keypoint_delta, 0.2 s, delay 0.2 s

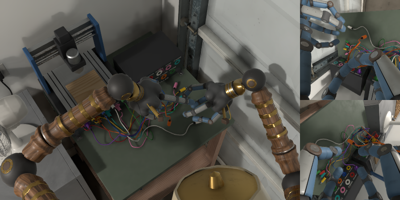R 124 1265 686, -74 67 -4, -51 -52 68, 62, tips 0 -41 179, 40 0 179, 0 41 179, -40 0 178. L 1 1174 669, 42 86 29, -9 36 -93, 0, tips 0 8 163, 124 0 174, 0 -8 164, -115 0 177. Base. Camera 2301, -3 87 50, 100 3 0

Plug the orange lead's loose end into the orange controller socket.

R500500500502502497498498503t500500500i500500500m500500500r500500500 L500500500t500491493i505500496m500514489r500500500 B500500500
